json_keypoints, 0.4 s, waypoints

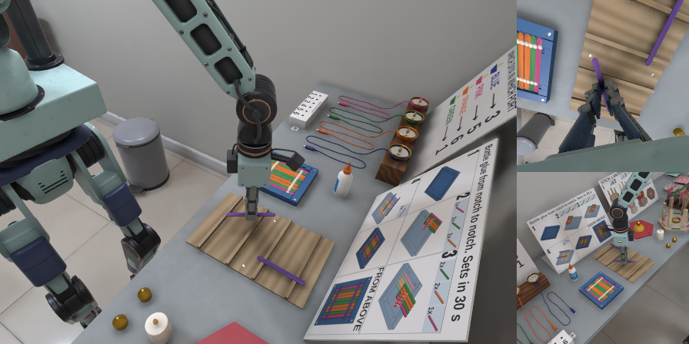R 490 229 57, -1 -1 -100, 64 -76 1, 9. Base. Camera 762 -125 606, -42 58 -69, 79 61 3
{"arm": {"points": [490.3, 230.5, 176.8, 480.1, 239.9, 56.8, 498.9, 217.6, 56.9]}, "base": [0.0, 0.0, 0.000]}

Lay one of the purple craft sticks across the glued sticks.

{"arm": {"points": [494.0, 348.5, 176.0, 480.4, 349.8, 56.1, 506.6, 343.9, 56.0]}, "base": [0.0, -0.1, 0.000]}
